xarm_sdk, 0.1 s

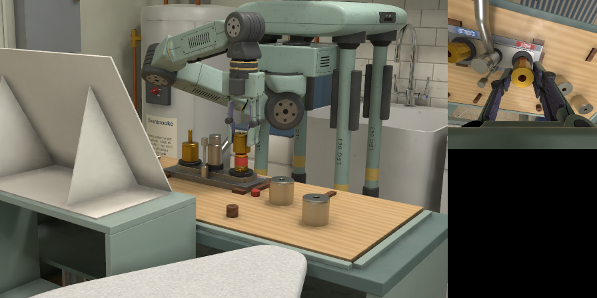R 577 106 129, 0 0 -100, -20 98 0, 39. Camera 1732 893 412, -79 -57 -22, -59 81 2
arm.set_servo_cartesian([576.6, 106.4, 129.3, -179.9, 0.2, -168.4])
arm.set_gripper_position(277)

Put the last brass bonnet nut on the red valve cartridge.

arm.set_servo_cartesian([576.7, 106.4, 124.3, -180.0, 0.2, -168.4])
arm.set_gripper_position(216)
